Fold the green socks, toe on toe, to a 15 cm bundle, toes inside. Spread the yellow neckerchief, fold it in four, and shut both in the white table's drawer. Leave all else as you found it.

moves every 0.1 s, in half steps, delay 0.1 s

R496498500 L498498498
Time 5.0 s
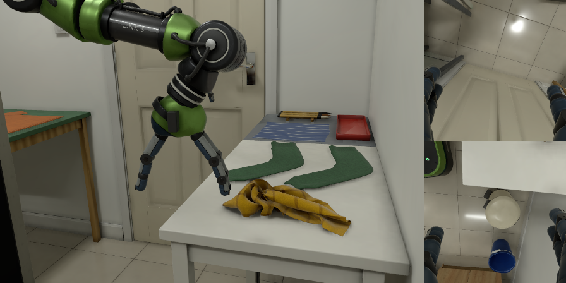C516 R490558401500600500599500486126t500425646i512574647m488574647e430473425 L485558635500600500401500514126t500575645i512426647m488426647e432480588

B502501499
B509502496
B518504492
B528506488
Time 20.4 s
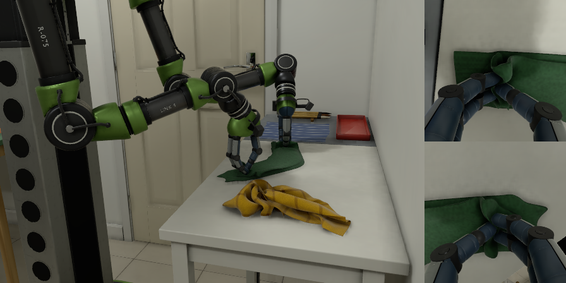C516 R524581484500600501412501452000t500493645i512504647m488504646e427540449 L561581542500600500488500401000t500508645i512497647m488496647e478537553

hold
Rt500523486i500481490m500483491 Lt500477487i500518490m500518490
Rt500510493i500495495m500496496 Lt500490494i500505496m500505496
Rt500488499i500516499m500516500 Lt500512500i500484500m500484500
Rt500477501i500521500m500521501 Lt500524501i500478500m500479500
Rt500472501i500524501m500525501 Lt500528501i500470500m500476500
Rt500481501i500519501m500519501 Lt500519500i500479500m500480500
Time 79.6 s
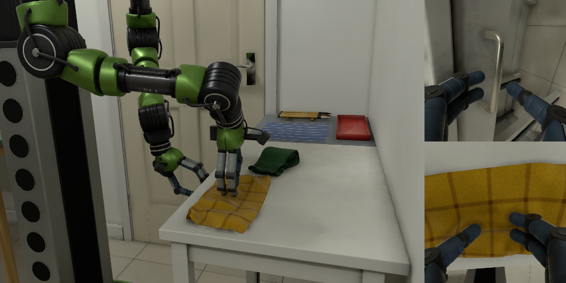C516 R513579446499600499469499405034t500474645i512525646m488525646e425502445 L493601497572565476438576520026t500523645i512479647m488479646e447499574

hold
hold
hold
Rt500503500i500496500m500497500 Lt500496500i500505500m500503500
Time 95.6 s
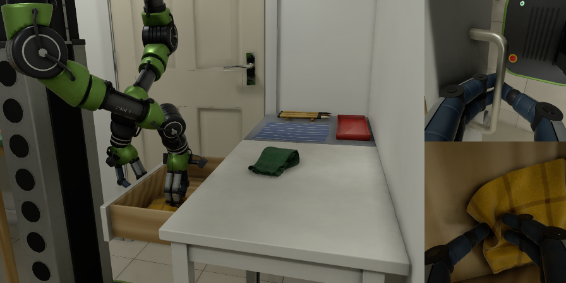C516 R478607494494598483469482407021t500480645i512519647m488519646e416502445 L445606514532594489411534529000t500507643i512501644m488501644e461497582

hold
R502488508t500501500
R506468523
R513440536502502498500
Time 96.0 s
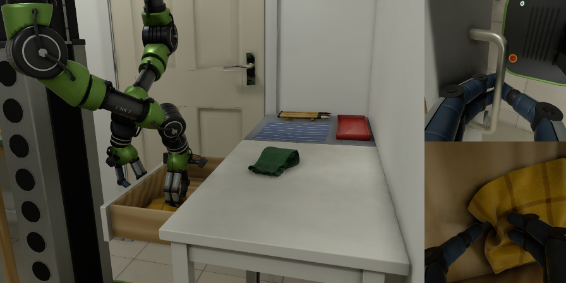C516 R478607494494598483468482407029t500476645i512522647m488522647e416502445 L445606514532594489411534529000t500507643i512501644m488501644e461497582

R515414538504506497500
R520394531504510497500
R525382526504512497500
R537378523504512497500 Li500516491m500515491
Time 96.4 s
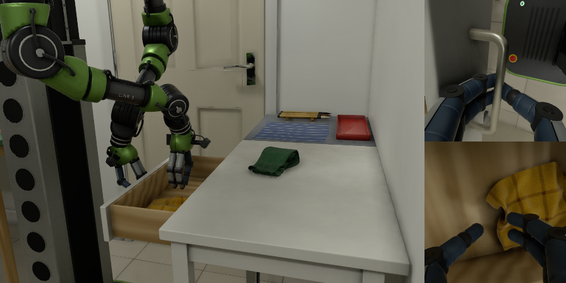C516 R481593500495599485465484408029t500477645i512522647m488522647e415502444 L445606514532594489411534529000t500507643i512501644m488501644e461497582

R553380522
R571386521
R587388520500502500500
R601396517500502498500
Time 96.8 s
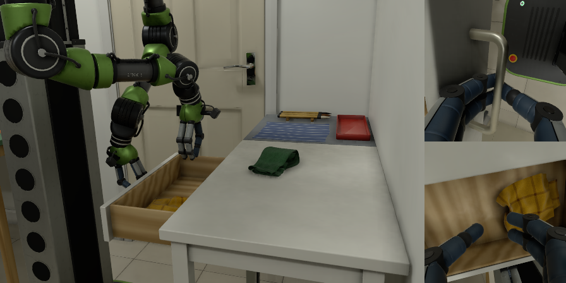C516 R490573504495599487461486409029t500477645i512522647m488522647e416502445 L445606514532594489411534529000t500507643i512501645m488501644e461497582

R610408512502502498500
R621428505503504493500
R629450496504508491500
R639468490506510487500
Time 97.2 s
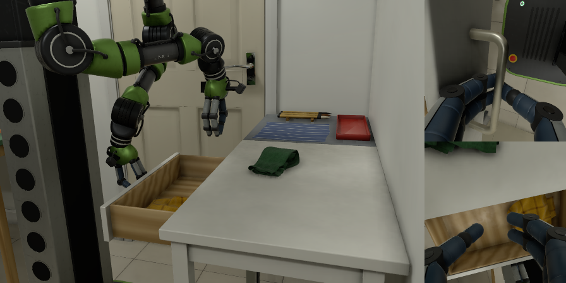C516 R509559506497599488459488410029t500477645i512522647m488522647e427502452 L445606514532594489411534529000t500507643i512501645m488501644e461497582

R643480483507512484500
R645486482509512484500
R647488480509512484500
R621490483508510486500
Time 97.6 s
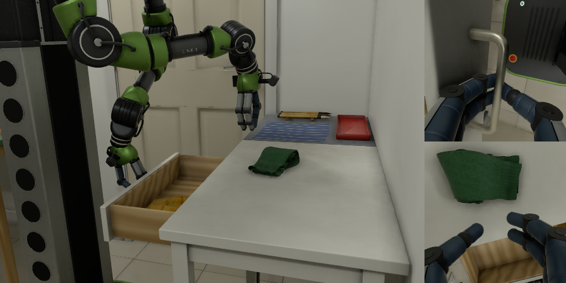C516 R533556504503600492453495412029t500477645i512522647m488522647e442498457 L445606514532594489411534529000t500507643i512501645m488501644e461497582

R575492488
hold
R506498497501502496500
Li500515492m500516490
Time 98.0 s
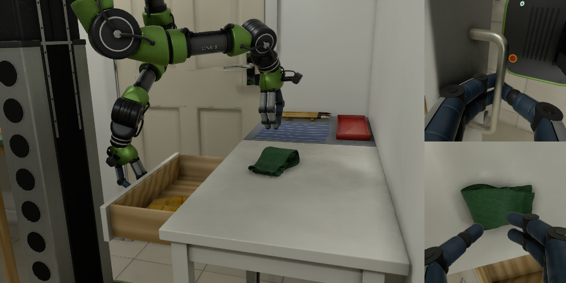C516 R546555502508600494449499414029t500477645i512522647m488522647e452495459 L445606514532594489411534529000t500507644i512501645m488501644e462497582

hold
hold
R498506500t500495500i500504500m500504500
R498516500t500487500i500513500m500513500
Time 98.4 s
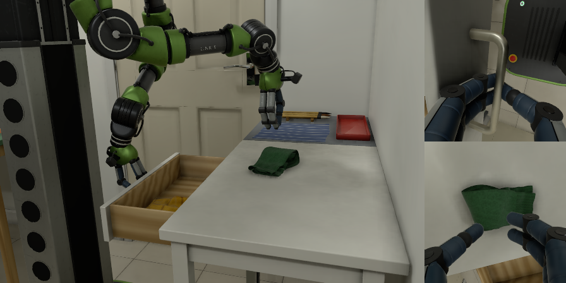C516 R546555503509599494449500414029t500477645i512522647m488522647e451495459 L445606514532594489411534529000t500507643i512501645m488501644e461497582

R498522500t500479500i500521500m500521500
R498524500t500475500i500526500m500526500
R498524500t500473500i500528500m500528500
R498526500t500477500i500524500m500524500
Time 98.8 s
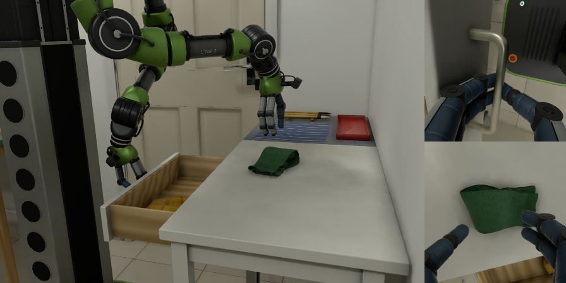C516 R546559503509599494449500414073t500454646i512545647m488544647e452495459 L445606514532594489411534529000t500507643i512501645m488501644e462497582

R498528500i500515499m500515499
R498530500
R498542498
R498554498
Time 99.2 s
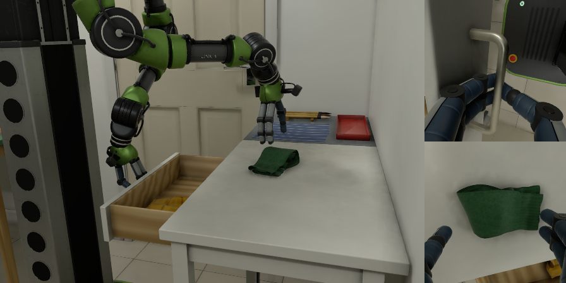C516 R546564503509599494449500414110t500436646i512563647m488563647e453494460 L445606514532594489411534529000t500507644i512501645m488501644e461497582

R495564497
R496568499
R498568498
R498566498
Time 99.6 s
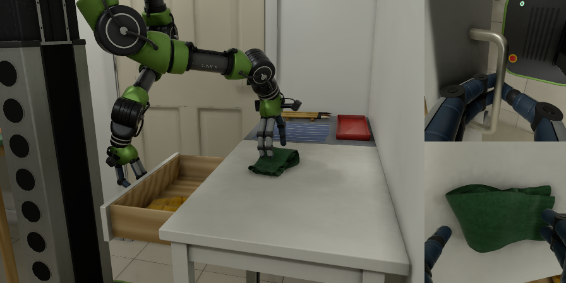C516 R546574503509599494449500414111t500435646i512564647m488564646e455493461 L445606514532594489411534529000t500507644i512501645m488501644e461497582

R498546498 Lt500480489m500517489
hold
hold
hold
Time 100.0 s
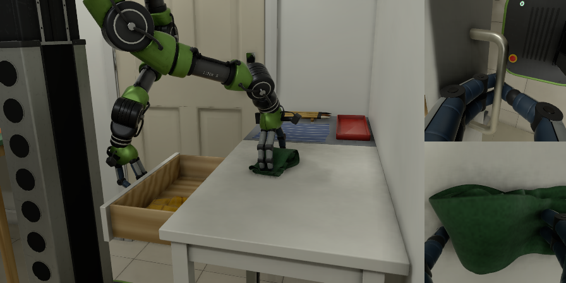C516 R546582503509599494449500414111t500435646i512564646m488564646e459491462 L445606514532594489411534529000t500507644i512501645m488501644e462497582

hold
Rt500508500i500491500m500491500
Rt500511500i500488500m500487500
Rt500511500i500488500m500487500
Rt500511500i500488500m500486501
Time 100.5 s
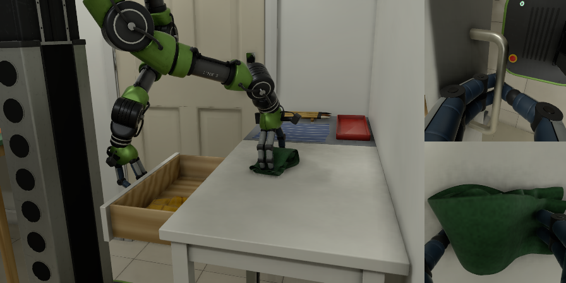C516 R546582503509599494449499414096t500443646i512556646m488558646e459491462 L445606514532594489411534529000t500507644i512501645m488501644e461497582

Rt500511500i500487500m500486501
Rt500511500i500487500m500486501
Rt500511499i500488500m500487500
Rt500512500i500488500m500488500
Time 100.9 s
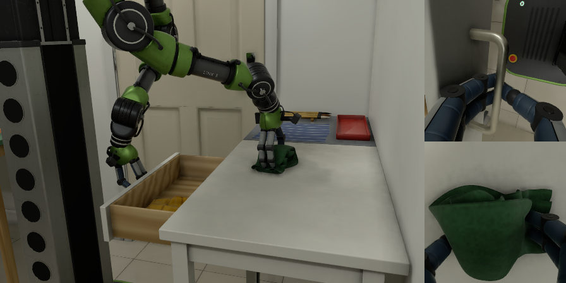C516 R546582503508599494449499414072t500455646i512542646m488547646e459491462 L445606514532594489411534529000t500507644i512501645m488501644e461497582

Rt500512500i500488500m500488500
Rt500512500i500488500m500488500
Rt500510500i500494500m500488500
Rt500505500i500495500m500488500
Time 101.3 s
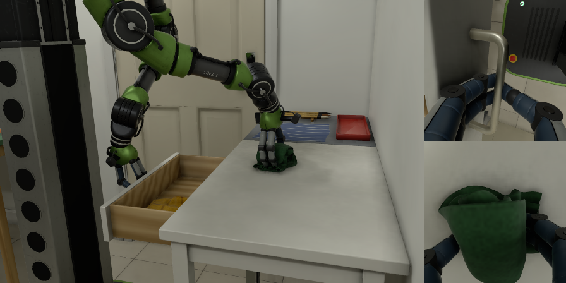C516 R546582503508599494449499414048t500468646i512530647m488536646e459491462 L445606514532594489411534529000t500507644i512501645m488501644e461497582

Rt500501500i500499500m500500501
Rt500511497i500490498m500493499
Rt500521493i500483496m500487497
Rt500526490i500479494m500481495
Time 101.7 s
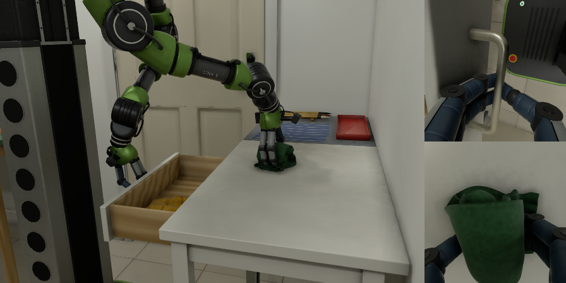C516 R546582503509599494449499414036t500475645i512526646m488531646e459491462 L445606514532594489411534529000t500507644i512501645m488501644e461497582

Rt500518493
Rt500507499i500490498m500493499
Rt500502501i500494499m500498501 Li500514492m500518488
Rt500499502i500496500m500500501
Rt500499501i500497500m500501501
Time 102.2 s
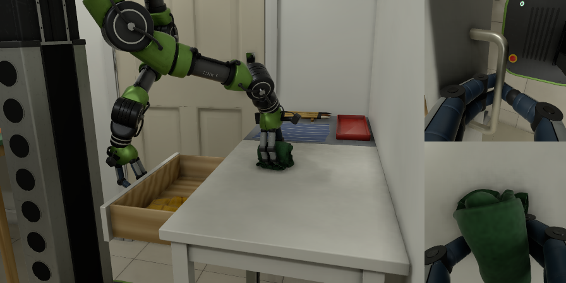C516 R546582503509599494449500414017t500486643i512518645m488520645e459491462 L445606514532594489411534529000t500507644i512501645m488501644e461497582

Rt500499501i500497500m500502501
Rt500499501i500498500
R498498498t500499501i500499500m500503501
R496492499t500499501
R492472500i500499500
R482444503t500499500m500502501
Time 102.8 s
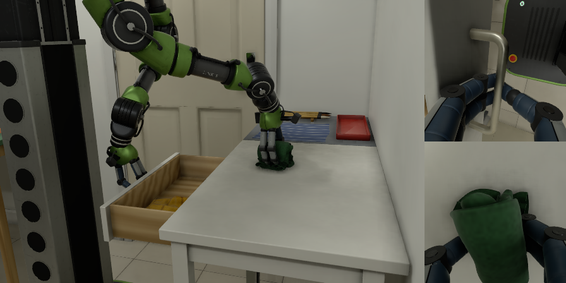C516 R546581503509599494449500414022t500482645i512519646m488523646e458491462 L445606514532594489411534529000t500507644i512501645m488501644e461497582

R475420507
R471406508i500499500
R472422505
R482452503
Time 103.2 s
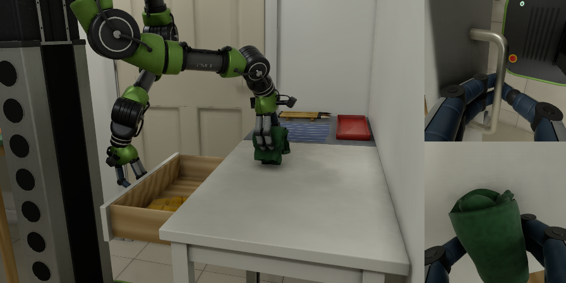C516 R543569504509599495449500414024t500480645i512519647m488524646e451495460 L445606514532594489411534529000t500507644i512501645m488501644e462497582

hold
hold
hold
hold
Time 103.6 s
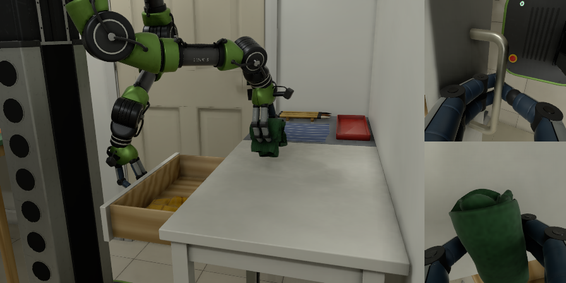C516 R542565505509599494449500414025t500480645i512520647m488524646e449496459 L445606514532594489411534529000t500507644i512501645m488501644e461497582

R456496513500498502500
R413496527503498506500
R375498536503496507500
R365498540503498507500
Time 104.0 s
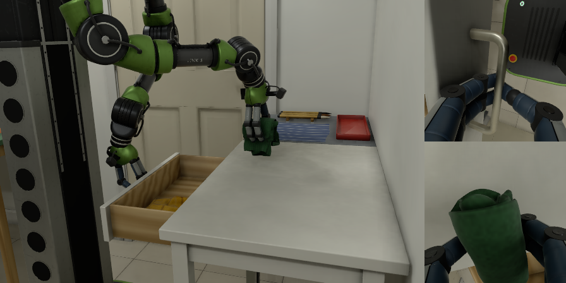C516 R534565507507600495450500414025t500480645i512520647m488524646e445497459 L445606514532594489411534529000t500507644i512501645m488501644e462497582

R363500540503496507500
R365500540505498507500
R365502540505498507500
R369508539505498507500
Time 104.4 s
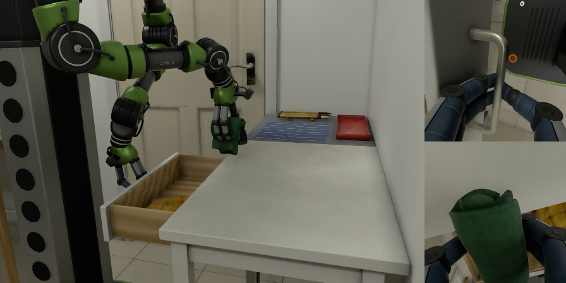C516 R512565514504600498451500413025t500480645i512520647m488524646e430501454 L445606514532594489411534529000t500507644i512501645m488501644e461497582

R377528536503498507500
R390552531503498506500
R409576524
R430594517
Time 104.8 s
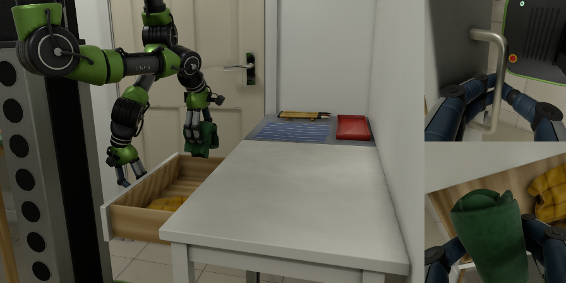C516 R492570520500600499452500412025t500480645i512520647m488524646e420502449 L445606514532594489411534529000t500507644i512501645m488501644e461497582

R455606511
R475610507
R489608504
R497602505
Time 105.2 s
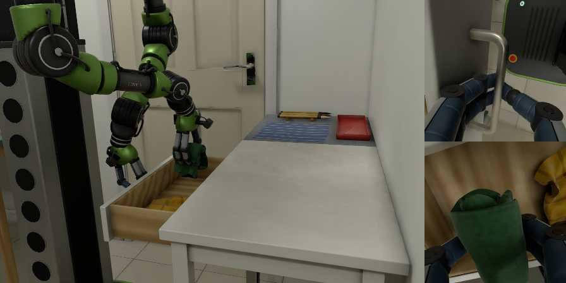C516 R485588522500600499452499412025t500480645i512520647m488524646e420502448 L445606514532594489411534529000t500507644i512501645m488501644e461497582

R503590514 Lm500519487
R507578525
R508562533
R508550533
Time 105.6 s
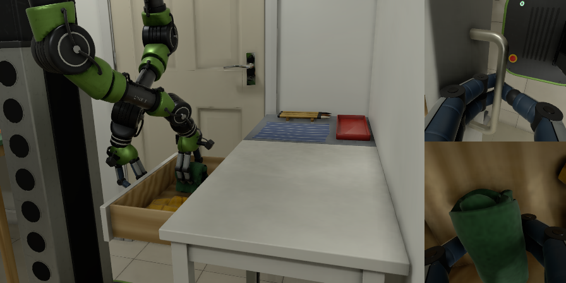C516 R486603525500600500452499412025t500480645i512520647m488524646e426502455 L445606514532594489411534529000t500507644i512501645m488501644e461497582

R506530523
hold
hold
hold
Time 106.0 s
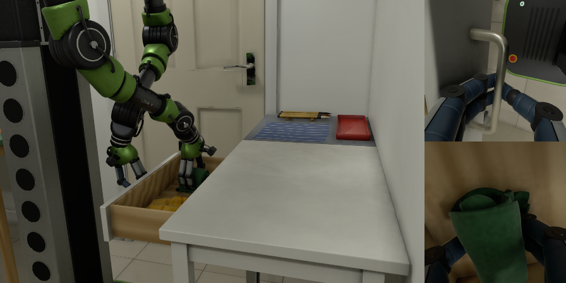C516 R487608529500600500452499412025t500480645i512520647m488524646e432500463 L445606514532594489411534529000t500507644i512501645m488501644e461497582

hold
R498502500t500500501i500499500m500501500
Rt500489503i500509502m500509502
Rt500470503i500529502m500526502
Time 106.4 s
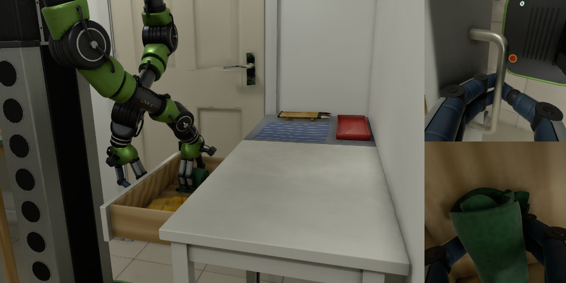C516 R487608529500600500452500412026t500480645i512520647m488525647e432500463 L445606514532594489411534529000t500507644i512501645m488501644e461497582

Rt500459500i500537501m500535500
Rt500466498i500540499m500534498
Ri500535495m500528496
R495502495i500526494m500519496
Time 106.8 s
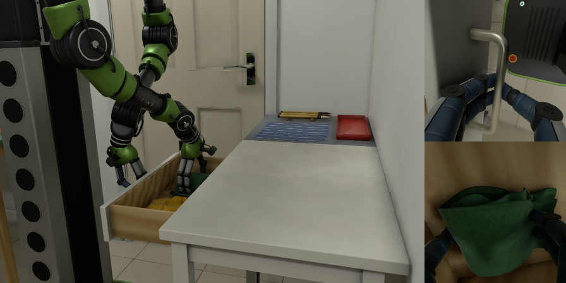C516 R487608529500600499452499412099t500441647i512555648m488559647e433499463 L445606514532594489411534529000t500507644i512501645m488501644e461497582

Ri500517494m500512496
R498492498i500509497m500506498
R498462498i500496501m500495501
R498426500i500489504m500491503
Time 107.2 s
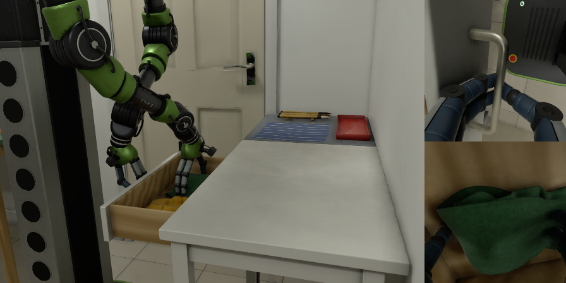C516 R487608529500600500452500412121t500437646i512576642m488573644e433500463 L445606514532594489411534529000t500507644i512501645m488501644e461497582

R498396498i500488504m500491503
R498384498
R497382496i500496501m500497501
R499382494m500498500
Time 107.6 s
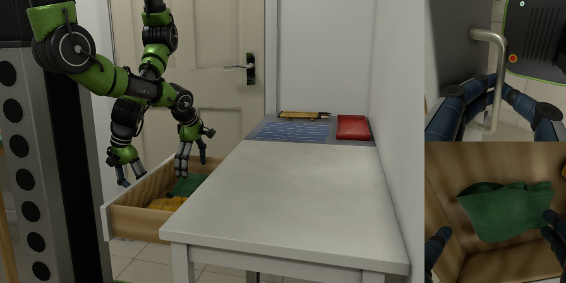C516 R487592529500600500452500412111t500436646i512564646m488564647e426501456 L445606514532594489411534529000t500507644i512501645m488501644e461497582

R503386481
R505392462
R513410428
R519426395
